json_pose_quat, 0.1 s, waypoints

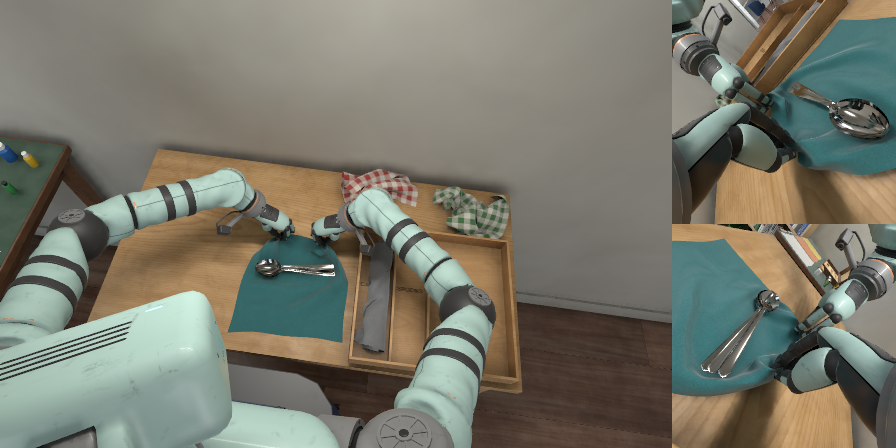R 497 -84 43, 0 1 -100, 0 100 1, 0, tips 12 41 101, 19 43 104, 4 43 104. L 497 28 42, 0 0 -100, 0 100 0, 0, tips 11 -37 102, 17 -47 105, 3 -45 104. Base. Camera 52 -138 985, 47 3 -88, 14 -99 3
{"right": {"position": [0.497, -0.084, 0.043], "rotation": [0.001, 0.000, 1.000, 0.003], "gripper": 0.000, "thumb": [0.012, 0.041, 0.101], "index": [0.019, 0.043, 0.104], "middle": [0.004, 0.043, 0.104]}, "left": {"position": [0.497, 0.028, 0.042], "rotation": [0.001, -0.001, 1.000, -0.002], "gripper": 0.000, "thumb": [0.011, -0.037, 0.102], "index": [0.017, -0.047, 0.105], "middle": [0.003, -0.045, 0.104]}, "base": [0.000, 0.000, 0.000]}

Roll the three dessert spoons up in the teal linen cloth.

{"right": {"position": [0.496, -0.084, 0.044], "rotation": [0.002, 0.000, 1.000, 0.002], "thumb": [0.016, 0.061, 0.090], "index": [0.016, 0.029, 0.096], "middle": [0.004, 0.036, 0.100]}, "left": {"position": [0.495, 0.028, 0.044], "rotation": [0.002, -0.004, 1.000, -0.002], "thumb": [0.016, -0.059, 0.090], "index": [0.016, -0.030, 0.097], "middle": [0.004, -0.040, 0.100]}}
